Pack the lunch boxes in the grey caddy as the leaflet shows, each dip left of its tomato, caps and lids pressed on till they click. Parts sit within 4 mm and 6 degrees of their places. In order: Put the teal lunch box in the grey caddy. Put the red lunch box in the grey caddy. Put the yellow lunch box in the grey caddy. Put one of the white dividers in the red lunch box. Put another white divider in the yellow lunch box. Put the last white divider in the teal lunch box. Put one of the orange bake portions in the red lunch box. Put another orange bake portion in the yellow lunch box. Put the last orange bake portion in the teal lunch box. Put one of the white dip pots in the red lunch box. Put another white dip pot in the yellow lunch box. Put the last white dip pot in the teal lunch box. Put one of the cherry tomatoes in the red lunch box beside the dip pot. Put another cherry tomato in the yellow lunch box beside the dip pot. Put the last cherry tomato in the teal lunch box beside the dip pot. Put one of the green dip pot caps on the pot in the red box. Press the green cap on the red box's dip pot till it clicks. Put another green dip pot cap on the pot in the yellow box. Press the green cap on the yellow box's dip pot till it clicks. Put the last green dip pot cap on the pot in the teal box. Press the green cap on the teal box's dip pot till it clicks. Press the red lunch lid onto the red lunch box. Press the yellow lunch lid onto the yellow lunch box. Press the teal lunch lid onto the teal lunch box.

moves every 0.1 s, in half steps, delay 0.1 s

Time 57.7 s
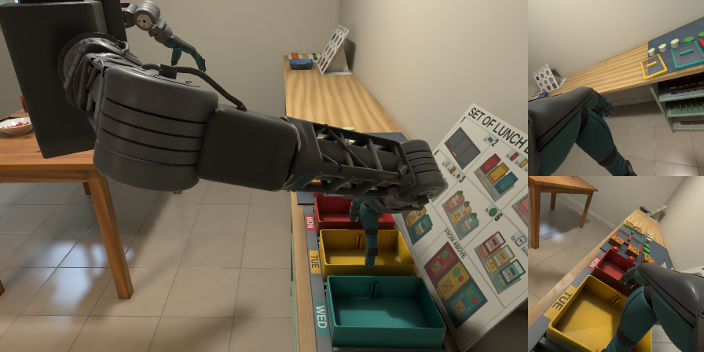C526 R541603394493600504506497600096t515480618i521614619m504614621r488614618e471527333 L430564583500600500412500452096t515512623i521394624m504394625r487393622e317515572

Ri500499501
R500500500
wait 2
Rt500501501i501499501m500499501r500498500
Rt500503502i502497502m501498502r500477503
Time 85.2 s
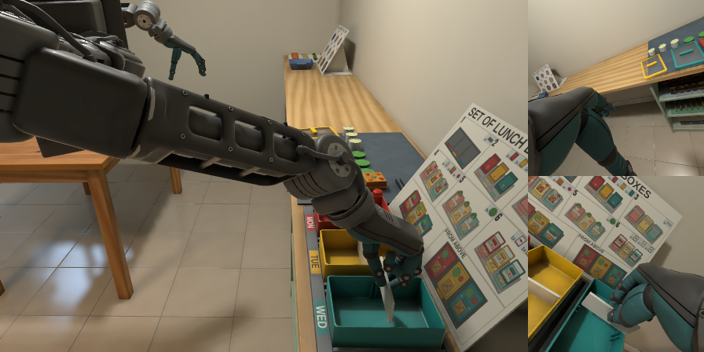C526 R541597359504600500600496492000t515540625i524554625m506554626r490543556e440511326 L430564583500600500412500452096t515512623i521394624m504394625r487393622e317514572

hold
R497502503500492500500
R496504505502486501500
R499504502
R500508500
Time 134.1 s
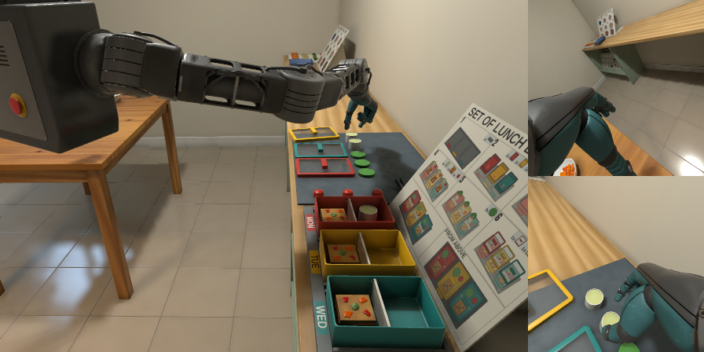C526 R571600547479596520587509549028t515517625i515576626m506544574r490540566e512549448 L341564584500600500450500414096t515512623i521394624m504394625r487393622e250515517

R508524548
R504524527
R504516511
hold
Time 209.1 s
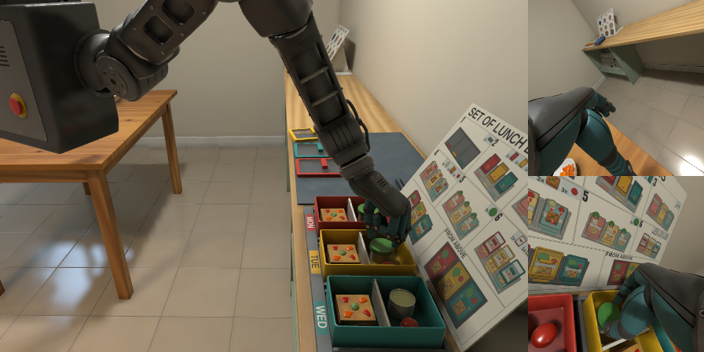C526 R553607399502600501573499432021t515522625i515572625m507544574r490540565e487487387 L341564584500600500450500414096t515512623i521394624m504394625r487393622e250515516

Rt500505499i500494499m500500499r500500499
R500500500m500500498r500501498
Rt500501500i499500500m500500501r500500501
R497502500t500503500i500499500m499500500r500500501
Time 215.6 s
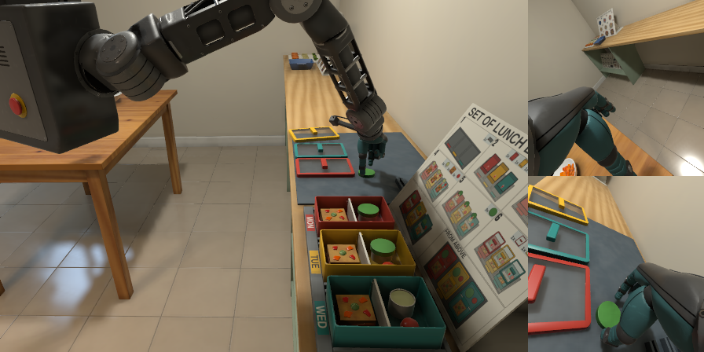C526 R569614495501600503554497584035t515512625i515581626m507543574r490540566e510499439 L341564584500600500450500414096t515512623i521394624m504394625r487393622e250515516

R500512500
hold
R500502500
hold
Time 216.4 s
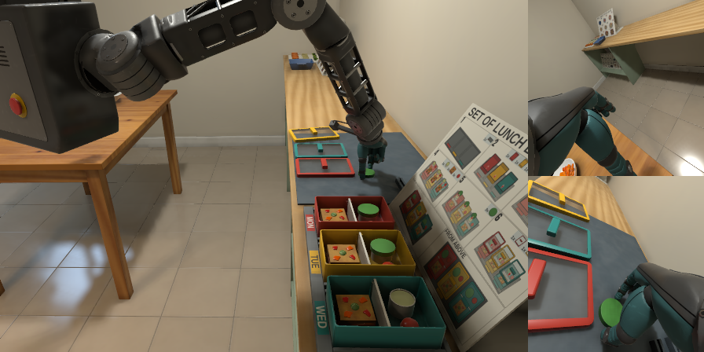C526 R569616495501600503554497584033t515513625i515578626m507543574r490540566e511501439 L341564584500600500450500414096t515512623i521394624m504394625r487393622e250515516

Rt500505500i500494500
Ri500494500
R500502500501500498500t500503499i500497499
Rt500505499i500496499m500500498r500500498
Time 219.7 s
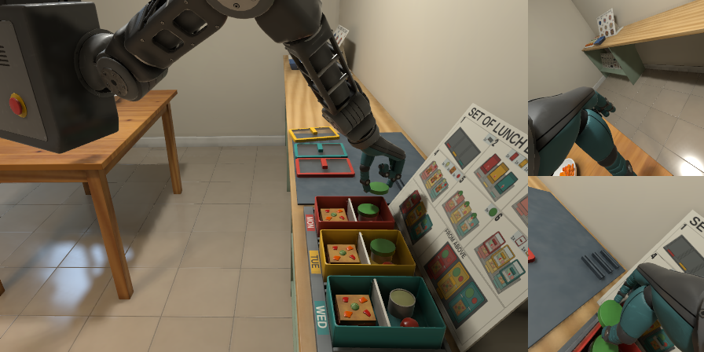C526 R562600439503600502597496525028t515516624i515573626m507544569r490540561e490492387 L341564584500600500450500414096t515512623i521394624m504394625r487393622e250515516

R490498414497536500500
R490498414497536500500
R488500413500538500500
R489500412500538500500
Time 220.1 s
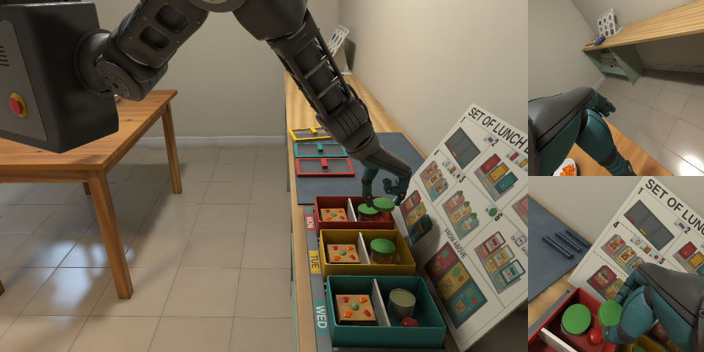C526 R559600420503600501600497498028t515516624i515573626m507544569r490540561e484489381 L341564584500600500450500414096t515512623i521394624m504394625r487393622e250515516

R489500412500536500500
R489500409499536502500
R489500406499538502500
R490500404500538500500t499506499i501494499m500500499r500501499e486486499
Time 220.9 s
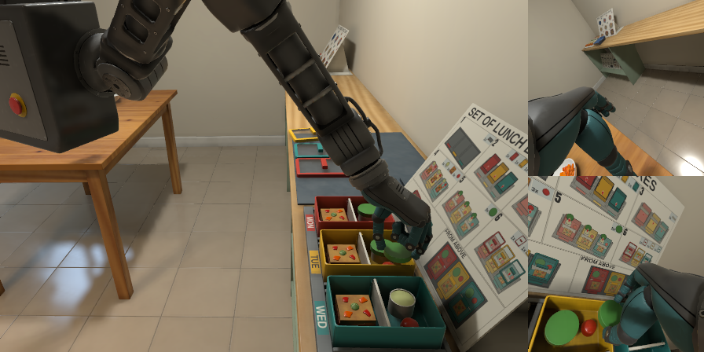C526 R554601379503600499584497445028t514516624i515573625m507544568r490541560e475485377 L341564584500600500450500414096t515512623i521394624m504394625r487393622e250515516

R490508430500522500500
R495512449500518500500
R497514469499512502500
R499508486
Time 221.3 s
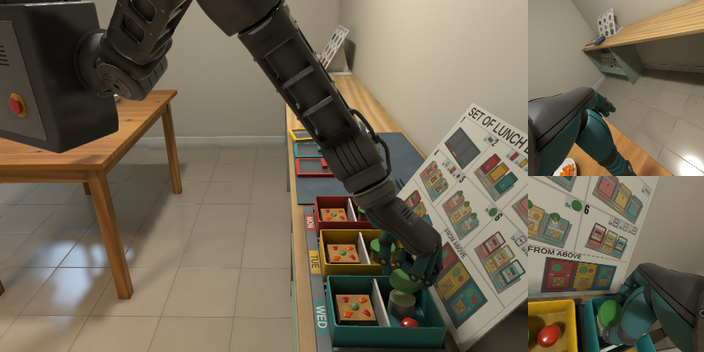C526 R552603366502600500574498433028t514516624i515573625m507544568r490541560e474486376 L341564584500600500450500414096t515512623i521394624m504394625r487393622e250515516

Rt501506500
hold
hold
R503502505492498507500
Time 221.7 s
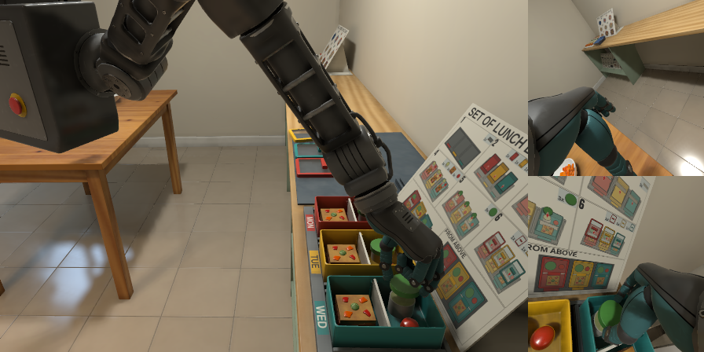C526 R552603364502600499573498432028t514515624i515573625m507544568r490541560e475486377 L341564584500600500450500414096t515512623i521394624m504394625r487393622e250515516

R504504508484496513500
R505502509482496516500
R505504507483496515500
R503510503490498510500
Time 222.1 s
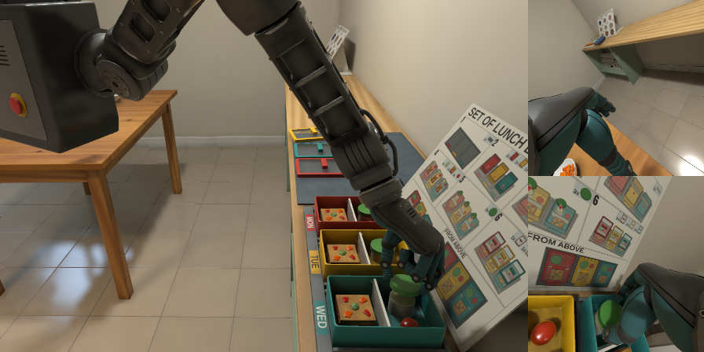C526 R553604366493599489575498434028t514515624i515573625m507544568r490541560e480486380 L341564584500600500450500414096t515512623i521394624m504394625r487393622e250515516

R500516500
R500516500
R500514500
R500512500
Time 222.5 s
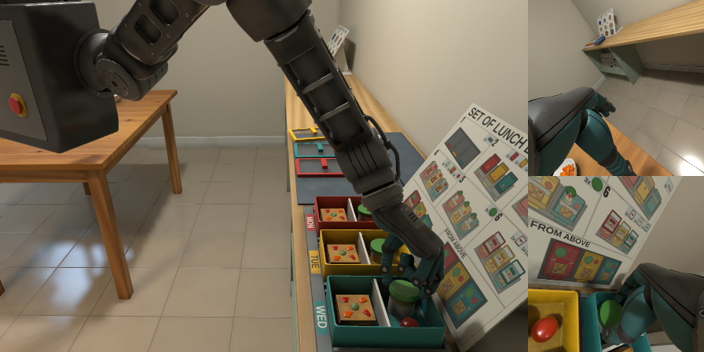C526 R553607366490598485576498435028t514515624i515573625m507544568r490541560e483488382 L341564584500600500450500414096t515512623i521394624m504394625r487393622e250515516

R500510500
R497504497
R494502495501504498500
R495502493508506491500
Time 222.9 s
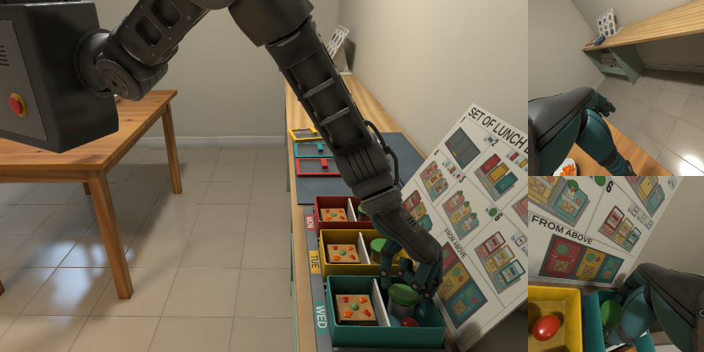C526 R552609365490598486576498434028t514515624i515573625m507544568r490541560e484489382 L341564584500600500450500414096t515512623i521394624m504394625r487393622e250515516

R495504493514504486500
R494506495518502484500
R495506496518502484500
R498502499512502489500
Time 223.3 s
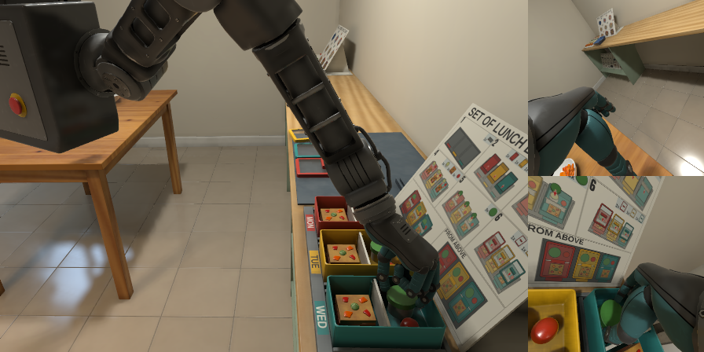C526 R552610365500600496573497432028t514515624i515573625m507544568r490541560e480490378 L341564584500600500450500414096t515512623i521394624m504394625r487393622e250515516

R500500500504502495500
Rt502506499
hold
hold
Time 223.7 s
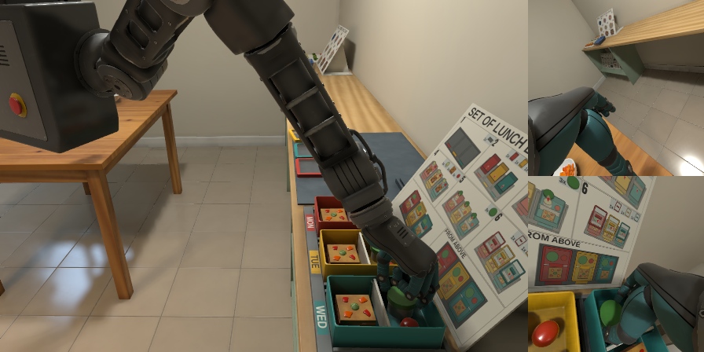C526 R552610365504600500572497431028t515515624i515573625m507544568r490541560e477490375 L341564584500600500450500414096t515512623i521394624m504394625r487393622e250515516

Rt500503500i500497500
R500500503t499500500i500499500
Rt499498500i500502500
Rt499497500i500503500
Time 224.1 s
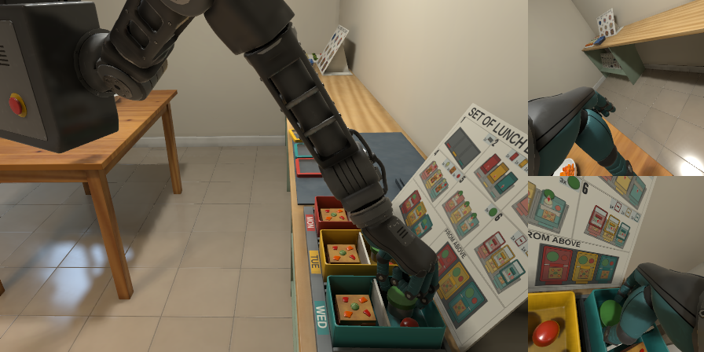C526 R552610365504600499572497431029t515515624i515574626m507544568r490541560e478490375 L341564584500600500450500414096t515512623i521394624m504394625r487393622e250515516

R500496500
R500492500t500498500
R500488500
R500486500
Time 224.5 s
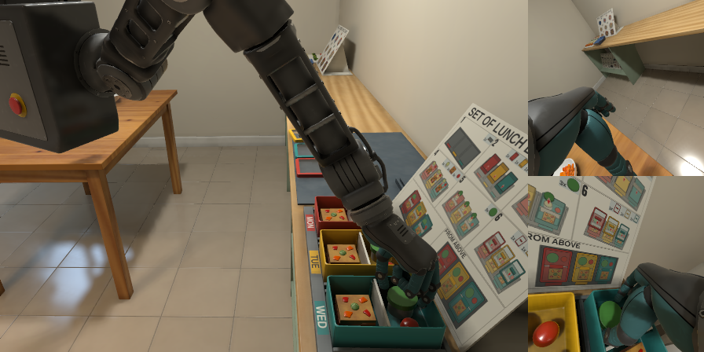C526 R552609365504600500572497431032t514513624i515576626m507544568r490541560e477490375 L341564584500600500450500414096t515512623i521394624m504394625r487393622e250515516

Rt501500500i500502500m500500501r500500501
Rt500502500m500500503r500499503
Rm500500504r500499504
Rt500502500m500500504r500499504
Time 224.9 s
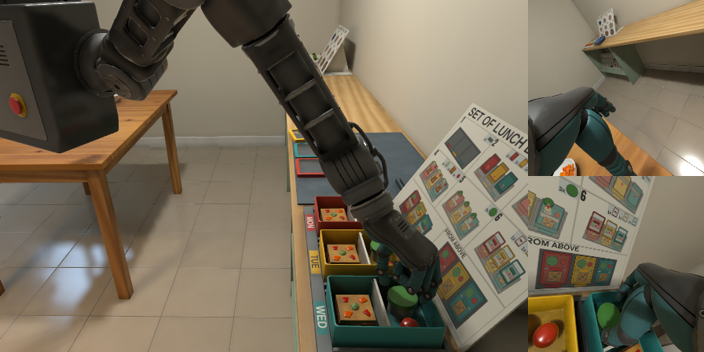C526 R552607365504600500572497431032t515513624i515578626m507543570r490541562e476488376 L341564584500600500450500414096t515512623i521394624m504394625r487393622e250515516

Rt500506500i500493500m499500503r500500503
Rt500512500i500488500
R500500500502500501500t500512500i500494500m500500501
Rt500502500i500497499
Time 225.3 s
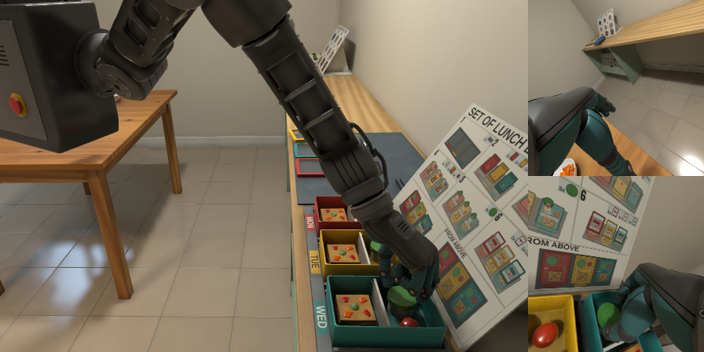C526 R552607365503600500572497431020t515522624i515570626m506543574r490540566e477488376 L341564584500600500450500414096t515512623i521394624m504394625r487393622e250515516

R499500502502500501500t501502500i501493499m500500499r500500499
R499500502500500503500t500503500i500497500m500500501r500499500
R499500502500500503500t500503500i500498500m500501500r500500499
Rt500502500m500500501r500500501
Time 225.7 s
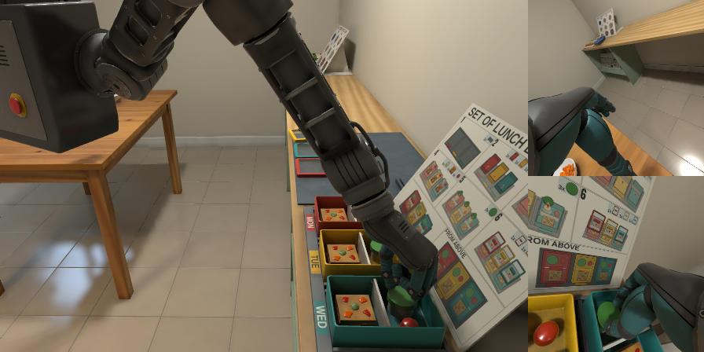C526 R551607365502600500572499431013t515526624i515566625m506543574r490540566e477488377 L341564584500600500450500414096t515512623i521394624m504394625r487393622e250515516

R500502500
R499508502
R496516505
R495520506
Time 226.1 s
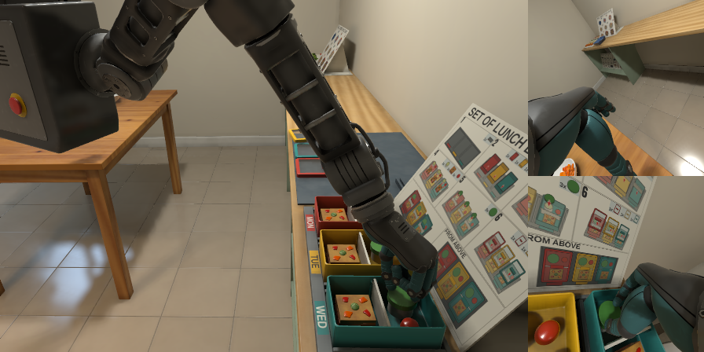C526 R551608365502600500572499431013t515526624i515566625m506543574r490540566e477488377 L341564584500600500450500414096t515512623i521394624m504394625r487393622e250515516

R492526509t500501500
R488532511t501502500i500501501
R486534511t501506499i500498500m500500498r500500498
R486534511m500500497r500500497
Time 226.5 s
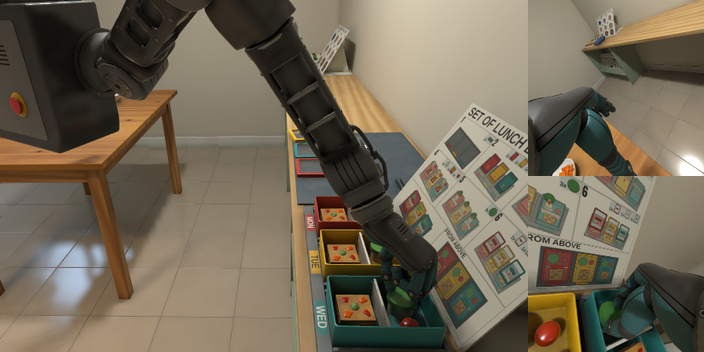C526 R552608365503600500572498431013t514526624i515565625m506543574r490540566e477489376 L342564584500600500450500414096t515512623i521394624m504394625r487393622e250515516

R487532510m500500497r500500497
R489526507t502505499m500500497r500500497
R495518503
R497510500
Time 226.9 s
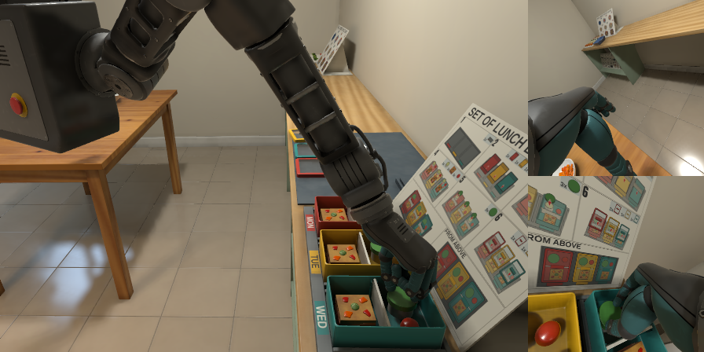C526 R552608365503600500572498431013t514526624i515566625m507543570r490540562e477489376 L342564584500600500450500414096t515512623i521394624m504394625r487393622e250515516

R498502499m500501498r500501499
R500496497r500501499
R500492497m500500499
R501492498t500503500
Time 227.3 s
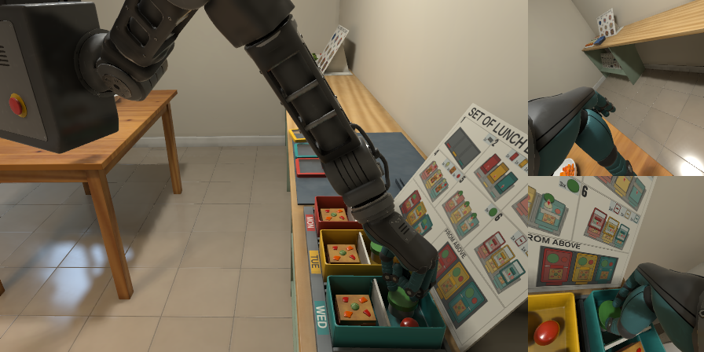C526 R551608365502600501572499431009t515530623i515564625m507544568r490541561e477489377 L341564584500600500450500414096t515512623i521394624m504394625r487393622e250515516

Rt500497501i500503501m500500503r500499505
hold
R500500500
Rt500496500i500503500m500500502
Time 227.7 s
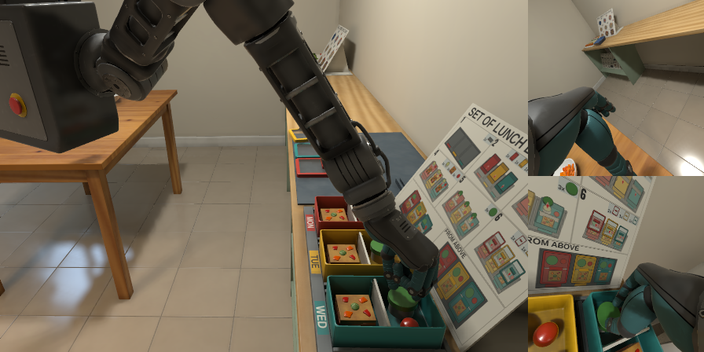C526 R552607365502600501572499431012t515528624i515566626m507544571r490540565e477488377 L341563584500600500450500414096t515512623i521394624m504394625r487393622e250515516

R500494500m500500502
R500488500m500500502
R500482500m499500502
R500480500
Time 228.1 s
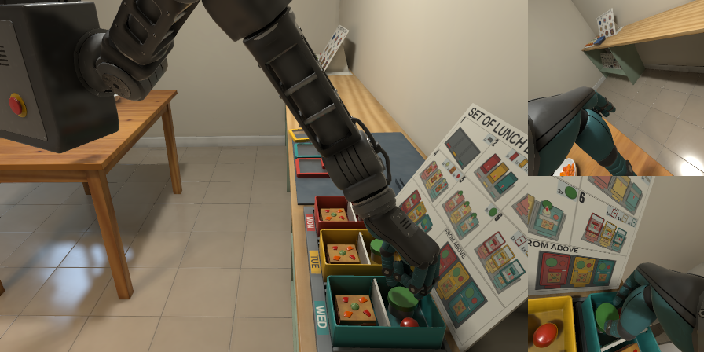C526 R552605365502600501572499431016t515525624i515569626m507544573r490540566e477487377 L341564584500600500450500414096t515512623i521394624m504394625r487393622e250515516

R501476498m500500501
R501478498
R500486500
hold
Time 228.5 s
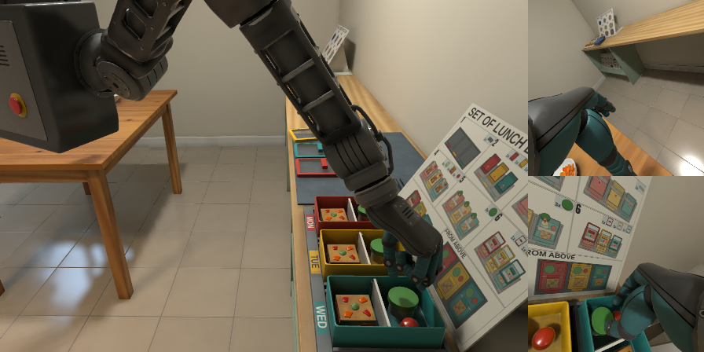C526 R552601365502600501572499431017t515525624i515569626m506544574r490540566e475483379 L341564584500600500450500414096t515512623i521394624m504394625r487393622e250515516

hold
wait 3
Rt500496501i500505501m499500504
Rt500485502i502517502m499503521
Rt500473501i505528500m498525542
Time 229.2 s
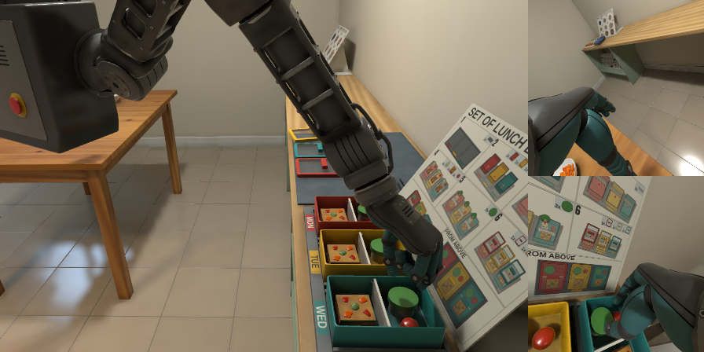C526 R552600365502600501572499431020t515522625i516572626m506543577r490540566e475483379 L341564584500600500450500414096t515512623i521394624m504394625r487393622e250515516

Rt500469498i505528498m498548543
Rt500478497i506520497m501550528
Ri504509498m502536508
Rt500496499m502520501
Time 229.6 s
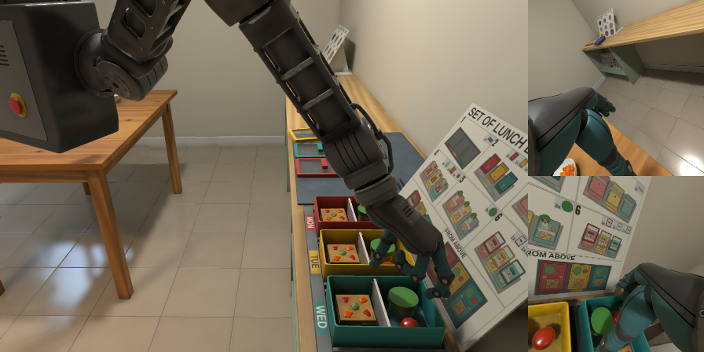C526 R552600365502600501572499431093t515490624i522605625m505592626r490540566e475483379 L341564584500600500450500414096t515512623i521394624m504394625r487393622e250515516

hold
R500500503t500505501i500494501m500493500
R499500517500498500500t500512501i500488501
R497500536500496500500t500513501i500487501m500489500e502494507
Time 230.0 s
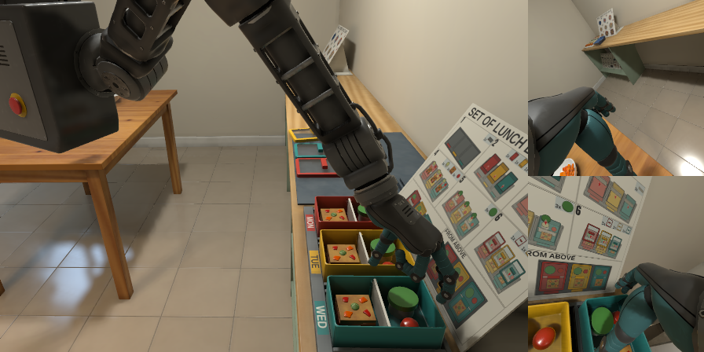C526 R552600365502600501572499431094t515491624i523601625m506600626r490540566e475483379 L341564584500600500450500414096t515512623i521394624m504394625r487393622e250515516

R495500557500492500500t500512500i500489500m500489500
R494500575500490500500t500512500i500489500m500489500
R492500592502488501500t500512500i500490500m500488500
R492500602502488501500t500512500i500490500m500488500
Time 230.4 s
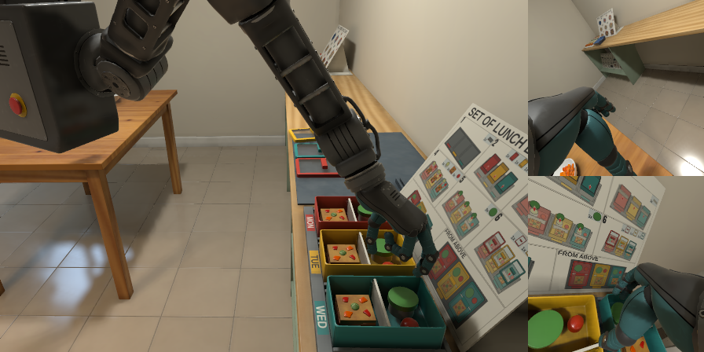C526 R550600379502600501577499436062t515508624i523585626m506586626r490540566e475482380 L341564584500600500450500414096t515512623i521394624m504394625r487393622e250515516

R493500607500486500500t500510500i500489500m500488500
R491500609500484500500t500509500i500488500m500488500
R491500609500484500500t500509500i500494500m500494500
R491500609500484500500t500503500i500494500m500495500
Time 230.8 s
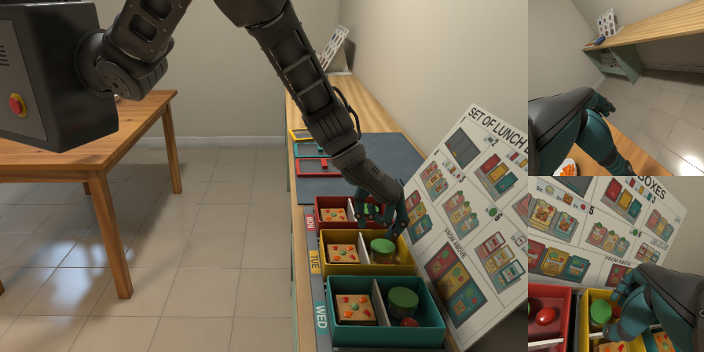C526 R549600402501600501583499444035t515520625i523571626m506570626r490540566e478484381 L341564584500600500450500414096t515512623i521394624m504394625r487393622e250515516

R491500609500482500500t500503500
R491502609502482501500i500497499m500498499
R490502608502482501500t500505499i500497499m500497499r500500498
R490500608500482500500t500502500i501500500m501500500r500500501
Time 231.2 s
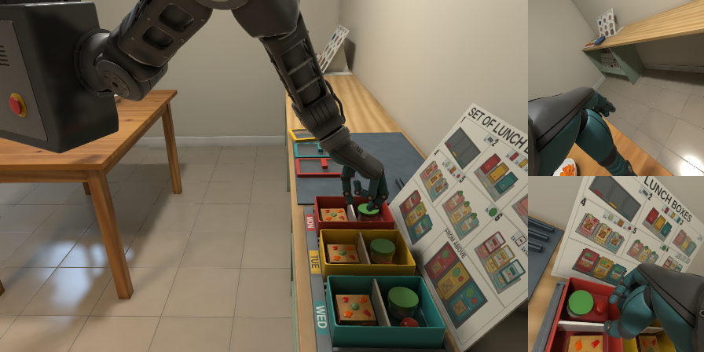C526 R547600426501600501590500456027t515524625i523567625m506567625r490540566e485489383 L341564584500600500450500414096t515512623i521394624m504394625r487393622e250515516

R491500609500482500500i500501500m500501500r500500501
R491500609500482500500i500501500r500500501
R491500609501482498500
R491500609501484498500
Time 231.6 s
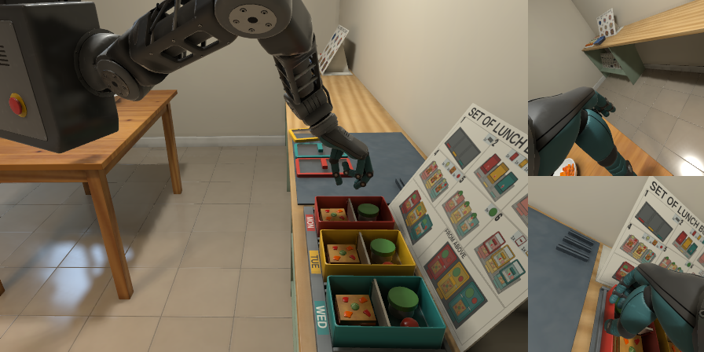C526 R545600449500600500595500468026t515526625i524567625m506567625r490540566e494498386 L341564584500600500450500414096t515512623i521394624m504394625r487393622e250515516

R491500609502484501500
R491500609502482501500
R491500609500484500500
R491502609500484500500
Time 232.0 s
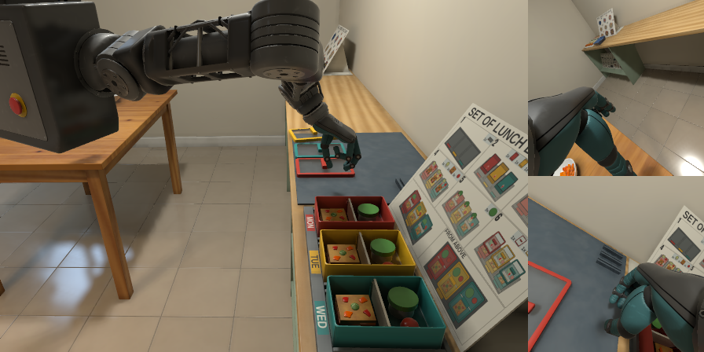C526 R543600473500600501598500480026t515526625i524567625m506568625r490540566e504516392 L341564584500600500450500414096t515512623i521394624m504394625r487393622e250515516

R491504609501484498500
R490508605501486498500
R490514592500488500500
R492520576500490500500
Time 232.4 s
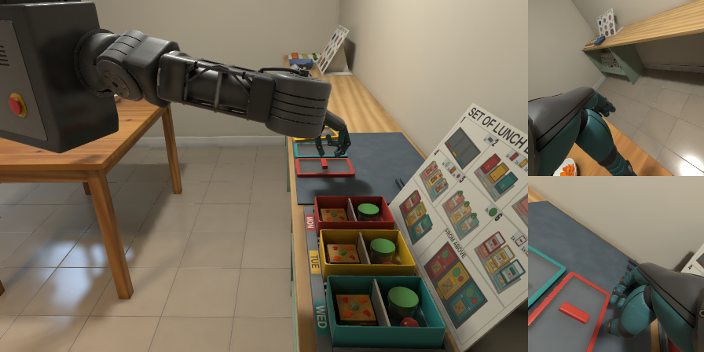C526 R542601493500600501599500490026t515526625i524567625m506568625r490540566e510543404 L341564584500600500450500414096t515512623i521394624m504394625r487393622e250515517

R496524553501494498500
R496524530501496498500
R497514513
hold
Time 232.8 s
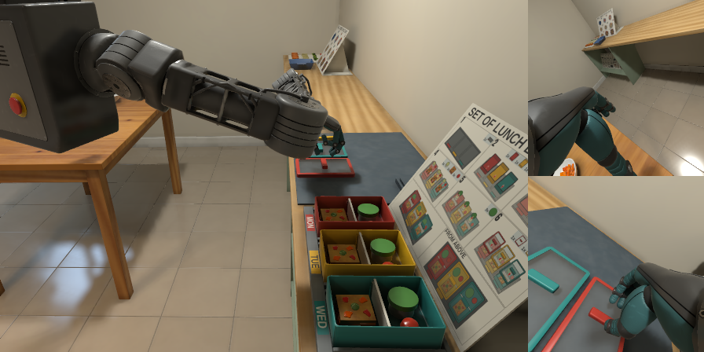C526 R540606505500600501600500495026t515526625i524567625m506568625r490540566e510555414 L341564584500600500450500414096t515512623i521394624m504394625r487393622e250515516

hold
hold
R500502500
hold
R500510500
